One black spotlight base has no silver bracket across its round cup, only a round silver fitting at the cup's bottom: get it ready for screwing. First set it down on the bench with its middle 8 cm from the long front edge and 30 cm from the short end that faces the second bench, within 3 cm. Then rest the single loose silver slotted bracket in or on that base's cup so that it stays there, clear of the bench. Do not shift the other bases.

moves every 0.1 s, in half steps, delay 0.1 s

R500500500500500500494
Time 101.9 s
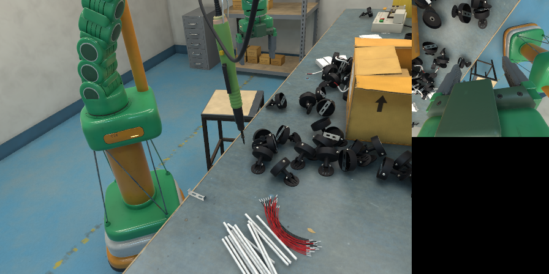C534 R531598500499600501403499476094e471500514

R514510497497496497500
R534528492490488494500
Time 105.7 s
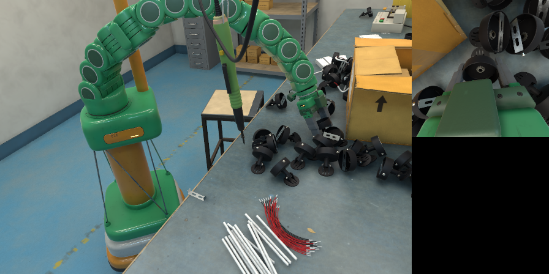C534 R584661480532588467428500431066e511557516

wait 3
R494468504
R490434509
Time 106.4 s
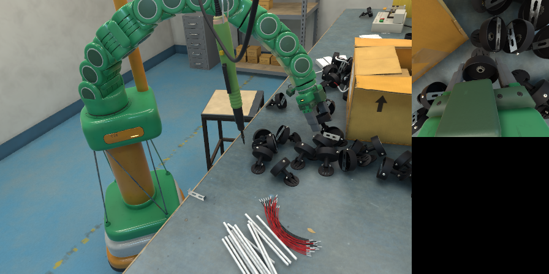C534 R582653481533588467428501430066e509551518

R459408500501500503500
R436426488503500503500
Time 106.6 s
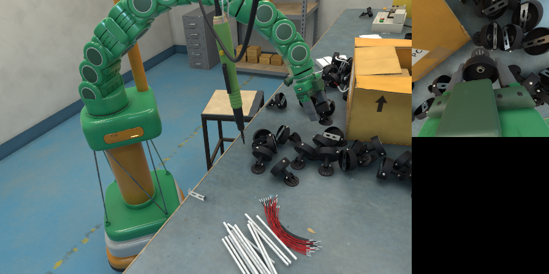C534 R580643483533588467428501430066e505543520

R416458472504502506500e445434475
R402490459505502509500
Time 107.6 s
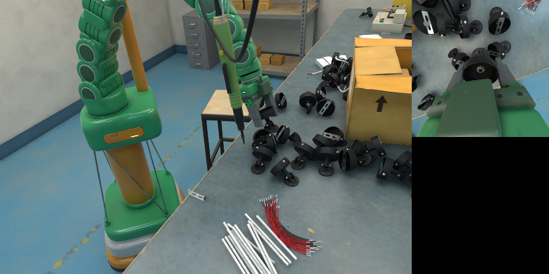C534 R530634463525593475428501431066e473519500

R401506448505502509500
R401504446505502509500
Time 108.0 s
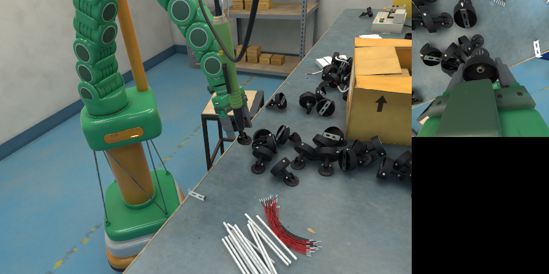C534 R508635452521595479427501432066e459516487

R411504433506502507500
R415506428506502507500e431504426
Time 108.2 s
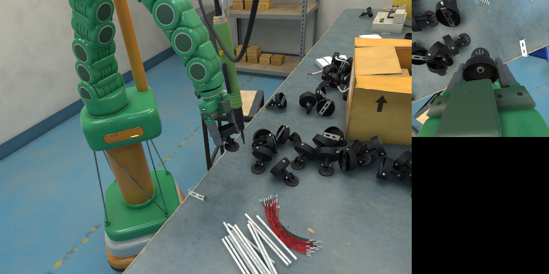C534 R499635445519596481427501431066e451516479

R422506422506502507500e433510422
R430506414505502509500e441514423
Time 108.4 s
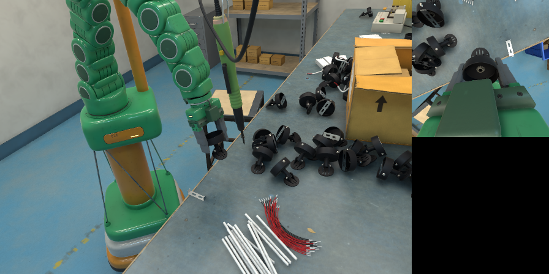C534 R490636437518597483427501432066e443516471

R446504406503500508500
R460504399504500506500
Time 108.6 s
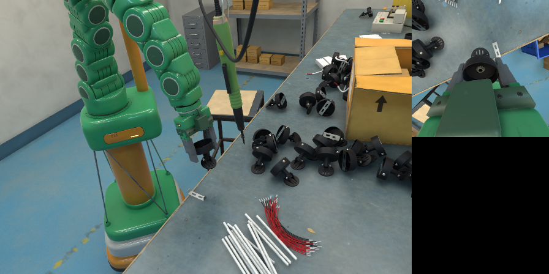C534 R484636431516598485427501432066e436517462

R470504394502502505500
R477508395502502505500
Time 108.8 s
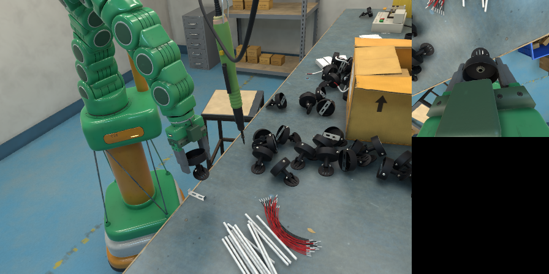C534 R477637417513598487427501432066e431520453

R481526410502500505500
R485542427
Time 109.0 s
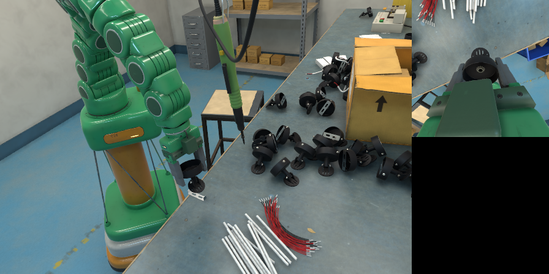C534 R475637406512599489426501432066e429524446

R491556449499500502500
R493566471
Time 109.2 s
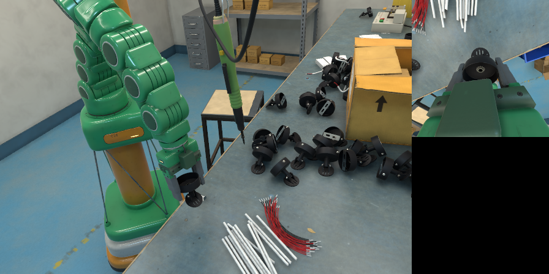C534 R473642398510599490426501432066e430529440

R496562488
R500552496
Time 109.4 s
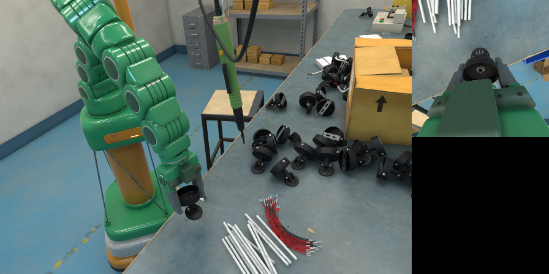C534 R473649395510599490426500432066e431535436

R497530501
R497508501
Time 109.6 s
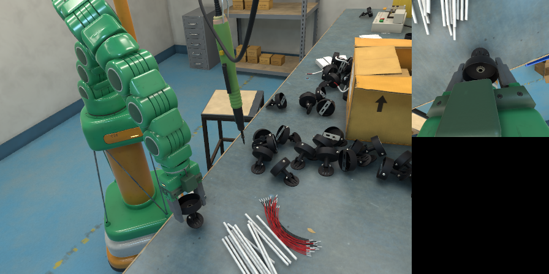C534 R473655394510599489426500432066e433539435

hold
hold
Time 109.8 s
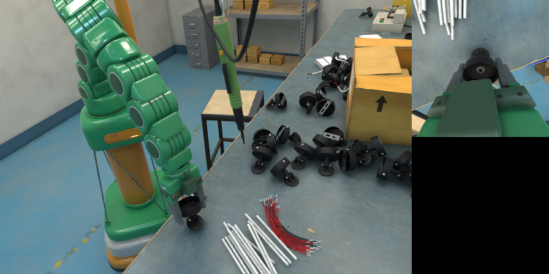C534 R472656394510599489426500432066e433539434

R502500501
R502504501
R500508500
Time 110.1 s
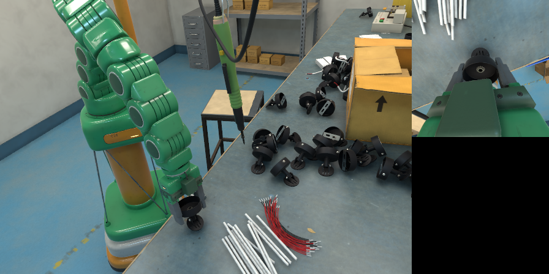C534 R472656394510599489426500432066e433539434

R500510500
R500510500
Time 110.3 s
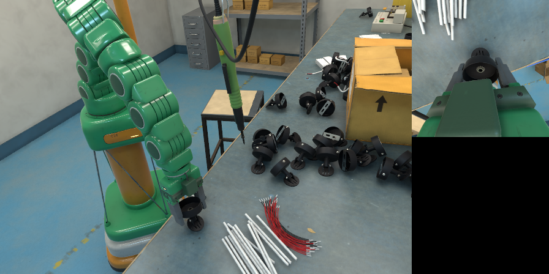C534 R472657394510599489426500432066e433540434

R501510498
R501514498
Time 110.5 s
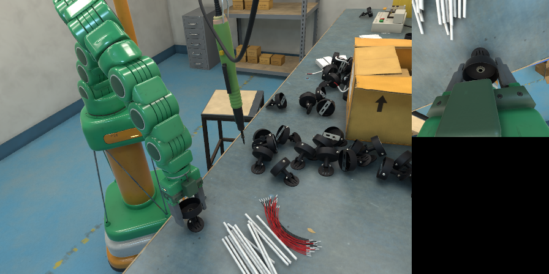C534 R472658394510599489426500432066e433540434

R501514498
R501512498
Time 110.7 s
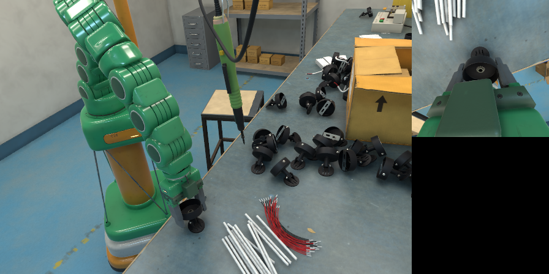C534 R472659394510599489426500432066e434541434

R500512500
R500516500
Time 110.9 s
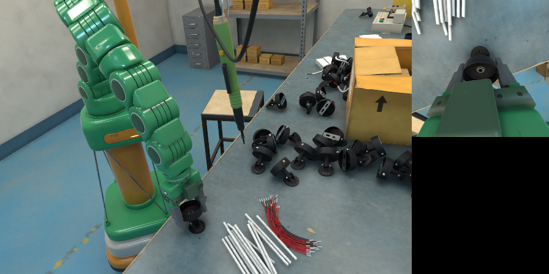C534 R472660394510599489426500432066e433542433

R500500500
hold
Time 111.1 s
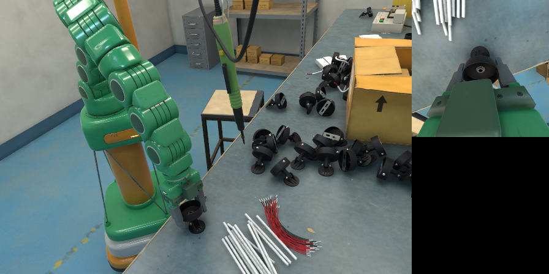C534 R472660394511599489426501433066e433542433

hold
hold
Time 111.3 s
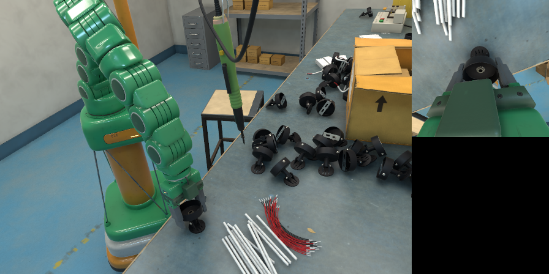C534 R472660394510599489426500432066e434542433

hold
hold
R500500500500500500523
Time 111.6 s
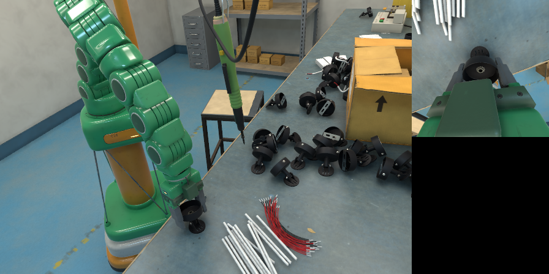C534 R472660394510599489426500432066e434542433

hold
hold
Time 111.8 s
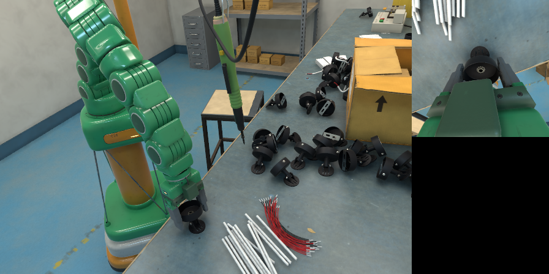C534 R472660394510599489426500432074e434542433

hold
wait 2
R497466503
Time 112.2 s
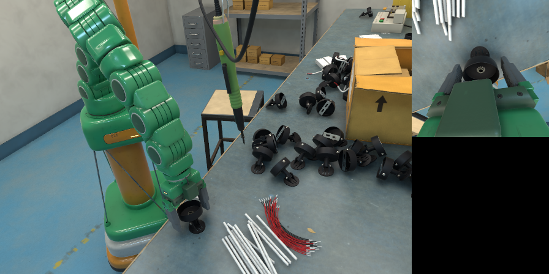C534 R472660394510599489426500432089e434542433

R494436508
R493428521501498503500
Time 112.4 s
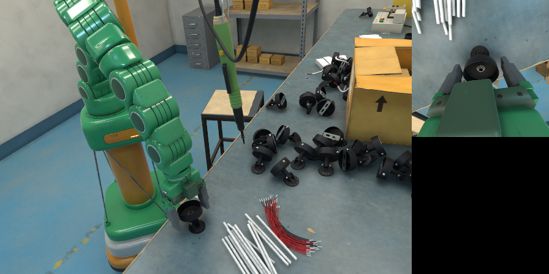C534 R472657394510599489426500432089e433540434

R495436537505494504500
R499460554508490508500
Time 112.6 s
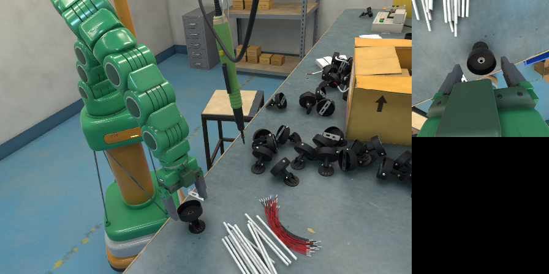C534 R472651396510599489427500432089e431534437

R505484565510486508500
R509498573509482510500
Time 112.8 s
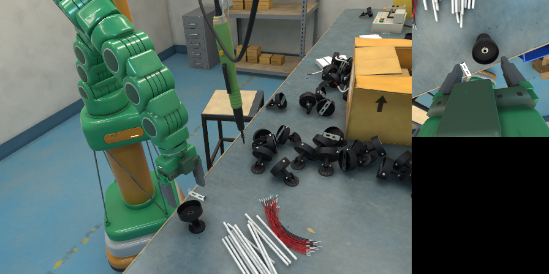C534 R471644402507599492429500429089e431529441

R507506572509482510460
R504522562510486508460
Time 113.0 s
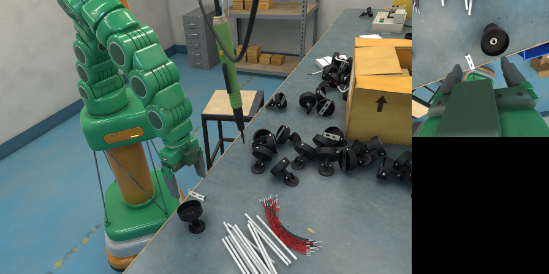C534 R472644410505600495434499425089e433527444

R505540550508490506460
R503552529505494504462
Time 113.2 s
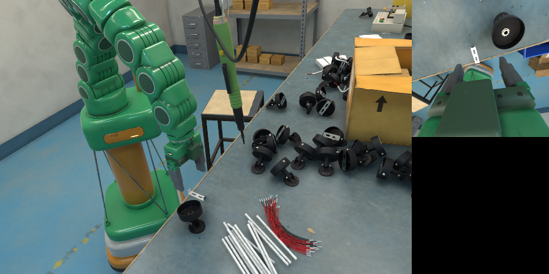C534 R473646417502600498439500421075e435528446

R500558511
R500556500
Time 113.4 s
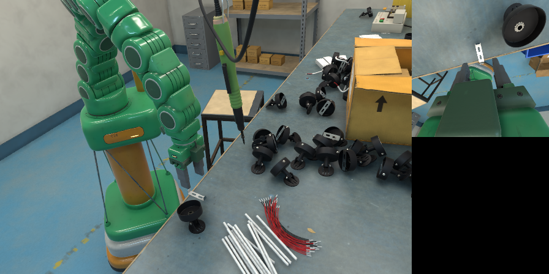C534 R473651420500600500441500420046e438531446

R503546499
R500524500
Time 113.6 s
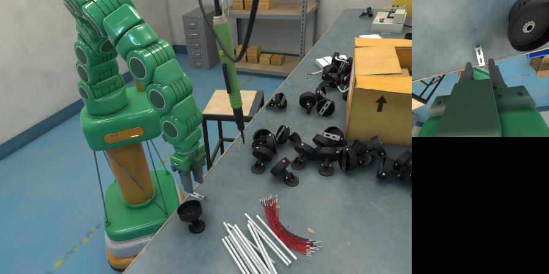C534 R473657421500600501441500420037e441535444

R499508502
hold
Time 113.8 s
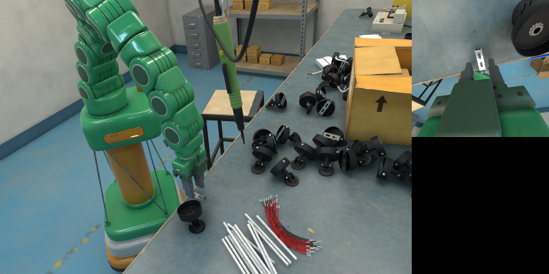C534 R473661420500600501441500420037e442538443

hold
hold
